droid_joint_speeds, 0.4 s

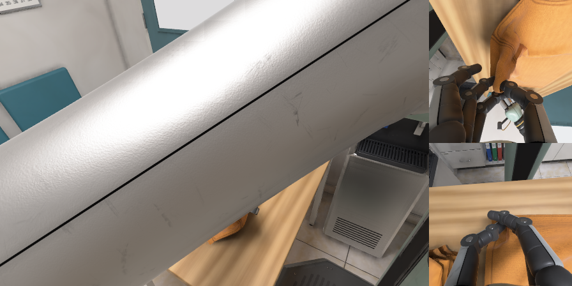R joints 74 14 -122 76 -73 28 56, 335 -131 63, -65 -3 -76, -6 100 1, 0, tips 0 0 141, 23 -12 140, 0 13 151, -23 49 147. L joints 58 65 -101 127 -36 -14 -44, 318 130 124, 1 -53 -85, 100 4 -1, 0, tips 0 4 141, 23 -41 146, 0 -12 149, -23 12 141. Torso joints 866. Base. Camera 84 481 618, 52 -60 -61, -79 -60 -8

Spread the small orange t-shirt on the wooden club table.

[0.03, -0.02, -0.01, -0.03, -0.04, 0.05, -0.05, 1.00, 0.000, 0.000, 0.000, 0.000, 0.000, 0.000, 0.000, 0.000, 0.000, 0.000, 0.000, 0.000, -0.06, 0.06, -0.09, 0.18, 0.28, -0.45, 0.44, 1.00, 0.000, 0.000, 0.000, 0.000, 0.000, 0.000, 0.000, 0.000, 0.000, 0.000, 0.000, 0.000, -0.004, 0.000, 0.000, 0.000]
